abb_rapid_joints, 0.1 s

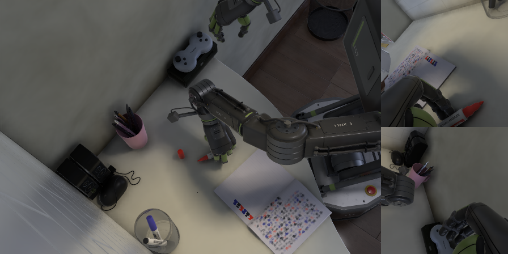R joints 109 38 -73 116 -101 101 -105, 437 -112 286, 0 0 -100, 100 0 0, 36, tips 15 21 124, 21 72 126, 4 72 125, -12 73 122, -27 75 110. L joints 95 3 -118 62 95 -105 161, 519 120 16, -1 4 -100, 27 -96 -4, 17, tips 15 -27 125, 24 -57 126, 6 -60 126, -10 -40 66, -21 -39 60. Torso joints 285. Camera 531 564 1259, 4 -40 -91, -99 12 -10
T_ROB_R: MoveAbsJ [109.0,37.9,-73.2,115.6,-100.6,101.0,-105.4], vmax, fine, tool0;
T_ROB_R: g_MoveTo 36.1;
T_ROB_R: Set_thumb [14.6,21.0,124.2];
T_ROB_R: Set_index [21.0,72.1,125.6];
T_ROB_R: Set_middle [4.1,72.1,125.0];
T_ROB_R: Set_ring [-12.4,73.3,121.8];
T_ROB_R: Set_little [-27.2,74.7,109.5];
T_ROB_L: MoveAbsJ [95.0,3.2,-118.2,62.2,95.3,-105.2,160.6], vmax, fine, tool0;
T_ROB_L: g_MoveTo 16.7;
T_ROB_L: Set_thumb [14.9,-27.1,125.1];
T_ROB_L: Set_index [23.6,-57.5,126.2];
T_ROB_L: Set_middle [6.4,-60.0,125.5];
T_ROB_L: Set_ring [-9.9,-39.9,66.5];
T_ROB_L: Set_little [-21.5,-39.0,59.9];
Set_torso [284.7];

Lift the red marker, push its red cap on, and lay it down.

T_ROB_R: MoveAbsJ [108.9,37.8,-73.2,115.5,-100.6,101.0,-105.5], vmax, fine, tool0;
T_ROB_R: g_MoveTo 36.3;
T_ROB_R: Set_thumb [14.7,20.8,124.2];
T_ROB_R: Set_index [20.9,72.0,124.9];
T_ROB_R: Set_middle [4.1,72.2,124.9];
T_ROB_R: Set_ring [-12.5,73.2,121.8];
T_ROB_L: MoveAbsJ [94.7,3.1,-118.4,61.9,95.2,-105.4,160.4], vmax, fine, tool0;
T_ROB_L: g_MoveTo 0.0;
T_ROB_L: Set_thumb [14.9,-32.0,124.6];
T_ROB_L: Set_index [23.5,-52.4,126.0];
T_ROB_L: Set_middle [6.5,-54.0,125.5];
T_ROB_L: Set_ring [-9.7,-40.2,65.9];
T_ROB_L: Set_little [-20.6,-39.0,59.3];
